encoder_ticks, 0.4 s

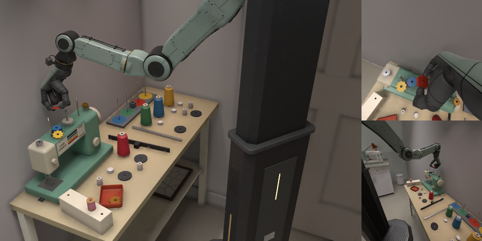R joints -47 35 69 9 -88 21, 470 515 299, -48 0 -88, 76 51 -41, 18, tips 22 31 128, 23 82 130, 8 54 76, -14 51 68. Torso joints 841. Base. Camera -918 764 1102, 74 -41 -54, -48 -88 0
1519,2442,2835,2147,1047,2292,18,22,31,128,23,82,130,8,54,76,-14,51,68,841,0,0,2048

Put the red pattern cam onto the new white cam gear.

1517,2378,2938,2131,1109,2137,4,22,33,127,23,79,129,8,55,75,-14,51,68,841,0,0,2048
